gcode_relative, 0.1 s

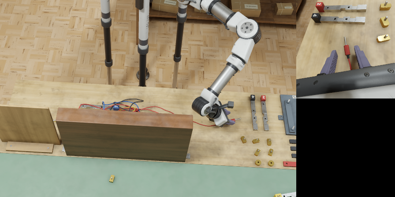R 711 -234 37, 37 59 -71, 85 -53 0, 44. Base. Camera 1041 -1205 1596, -36 43 -83, 74 67 3

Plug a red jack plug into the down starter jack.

G91 G1 X0.6 Y0.4 Z-1.0 A0.0 B0.0 C0.3 S22.6
